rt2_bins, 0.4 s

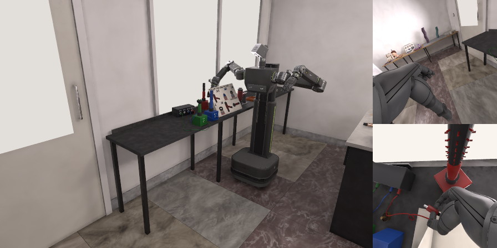R 261 -454 156, 70 43 -56, -12 -71 -70, 2, tips 15 29 90, 15 49 91, 6 38 52, -9 36 47, -18 35 43. L 378 350 351, 17 -30 -94, -98 -12 -14, 81, tips 13 10 103, 18 -89 104, 3 -90 105, -11 -90 102, -24 -88 86. Base. Camera 2250 989 743, -70 -63 -34, -66 75 -1

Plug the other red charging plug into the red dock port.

0 86 129 104 157 133 122 255 128 128 128 128 128 128 128 128 128 128 128 128 128 128 128 128 128 128 128 128 128 0 128 128 128 128 128 128 128 128 128 128 128 128 128 128 128 128 128 128
